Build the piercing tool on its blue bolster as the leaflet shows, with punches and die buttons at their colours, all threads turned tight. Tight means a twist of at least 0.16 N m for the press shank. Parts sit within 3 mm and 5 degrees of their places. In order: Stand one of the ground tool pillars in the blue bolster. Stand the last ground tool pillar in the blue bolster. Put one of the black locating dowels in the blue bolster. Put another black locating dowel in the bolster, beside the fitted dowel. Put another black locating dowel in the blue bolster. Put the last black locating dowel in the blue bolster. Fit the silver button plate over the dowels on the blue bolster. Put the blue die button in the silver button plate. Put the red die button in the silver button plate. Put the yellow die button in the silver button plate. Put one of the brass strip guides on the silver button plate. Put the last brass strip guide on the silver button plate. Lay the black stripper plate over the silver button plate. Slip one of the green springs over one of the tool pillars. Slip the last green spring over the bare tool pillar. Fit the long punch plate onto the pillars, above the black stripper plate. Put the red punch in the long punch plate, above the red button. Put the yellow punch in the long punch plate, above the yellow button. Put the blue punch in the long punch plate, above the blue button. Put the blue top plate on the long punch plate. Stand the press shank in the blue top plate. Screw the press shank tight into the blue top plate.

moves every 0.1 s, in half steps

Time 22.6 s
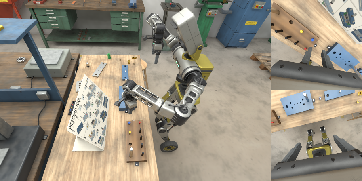C546 R543648476500600500492500600110e539607547 L500689385500600501450499586032e564643352

L510498392500496500500
L511500393499496499500
L512500392497496500500
L511498391499496501500
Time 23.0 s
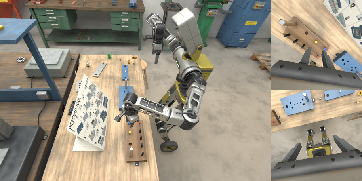C546 R543648476500600500492500600110e539607547 L503689362500600500447500585035e573645347

L510498392500496500500
L510498395500496500500e514496494
L510500403499496499500e510490498
L509500413497496500500e506494500
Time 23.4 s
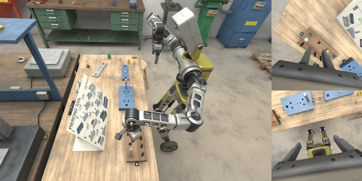C546 R543648476500600500492500600110e539607547 L505689339500600501445499583035e576644345

L504498436
L502498459
L501500482
hold
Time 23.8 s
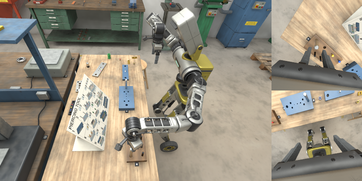C546 R543648476500600500492500600110e539607547 L506689329500600500444500583035e575644346

L500500500
hold
L500502500
L500512500
L501524501
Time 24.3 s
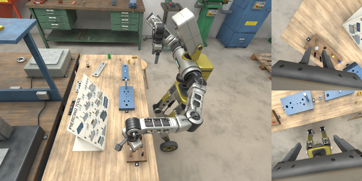C546 R543648476500600500492500600110e539607547 L506690329500600500444500583035e576645346

L501534501
L501540501
L501540501
L500538500
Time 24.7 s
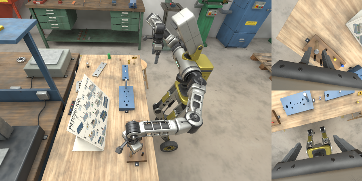C546 R543648476500600500492500600110e539607547 L506698330500600500444500583035e577647345

L500536500
L501536499
L500532500
L500526500
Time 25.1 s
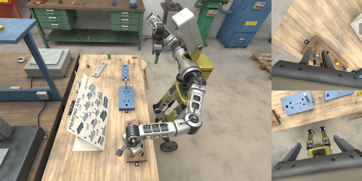C546 R543648476500600500492500600110e539607547 L506706330500600500444500583035e577650345

L500516500501500501500
hold
hold
hold
L500500500500500500465
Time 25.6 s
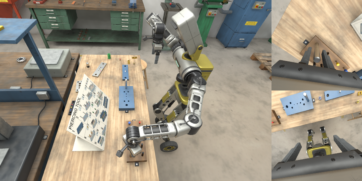C546 R543648476500600500492500600110e539607547 L507707330500600500444499583035e577650345

hold
hold
hold
L500492500
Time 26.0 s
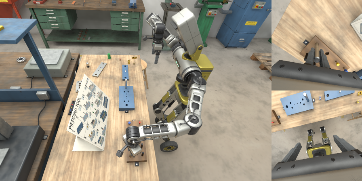C546 R543648476500600500492500600110e539607547 L507707330500600500444500583017e577650345

L500480500
L499464501
L499454504
L497448519
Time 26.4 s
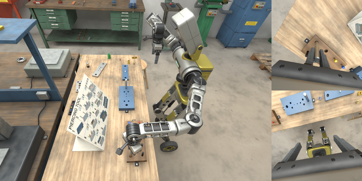C546 R543648476500600500492500600110e539607547 L506700330500600500444500583017e577649345

L495444541
L492454568
L490476591e492486503
L487494602
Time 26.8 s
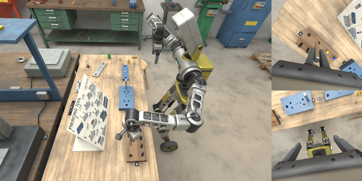C546 R543648476500600500492500600110e539607547 L504692346500600500444500583017e577646345

L488498605
L486498607
L486498607
L489500607
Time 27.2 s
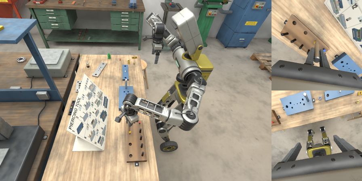C546 R543648476500600500492500600110e539607547 L502692368500600500444500583017e571646347

L489500604500498500500e461490521
L488498605
L488496605
L488498605
